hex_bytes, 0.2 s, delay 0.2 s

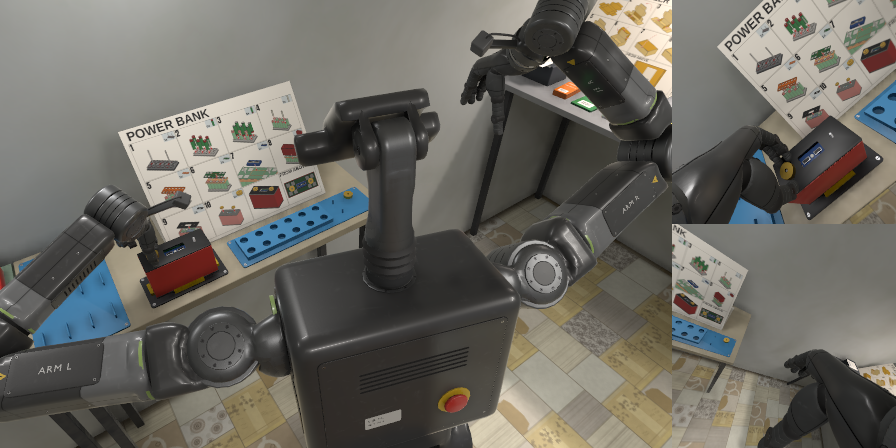R 265 421 764, 0 100 0, -27 0 96, 96, tips 15 -12 123, 21 106 124, 4 106 125, -13 107 122, -28 104 102. L -387 657 637, 1 100 0, 46 -1 -89, 26, tips 16 -26 124, 24 -67 125, 5 -66 125, -10 -42 56, -22 -42 51. Base. Camera 761, -1 67 74, 100 2 0

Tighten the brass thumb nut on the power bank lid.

7FC8048028008008000008008008008008008008008008008008008008008008008008077FB80C8072D4B8E800800800800800800800800800800800800800800800800800800
